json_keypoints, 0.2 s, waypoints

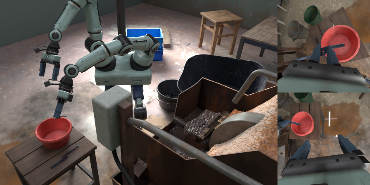R 228 -404 292, 44 -23 -87, -56 -82 -7, 94. L 472 -311 222, 52 -33 -79, -86 -21 -47, 25. Camera 1415 55 1007, -82 3 -58, 4 100 0
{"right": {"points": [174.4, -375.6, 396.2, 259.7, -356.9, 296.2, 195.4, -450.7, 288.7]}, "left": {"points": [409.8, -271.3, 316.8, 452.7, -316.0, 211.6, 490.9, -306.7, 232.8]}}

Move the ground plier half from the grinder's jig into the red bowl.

{"right": {"points": [174.3, -375.6, 396.3, 259.7, -356.8, 296.2, 195.4, -450.6, 288.7]}, "left": {"points": [413.1, -297.5, 310.0, 464.4, -340.7, 210.0, 482.2, -337.6, 219.8]}}
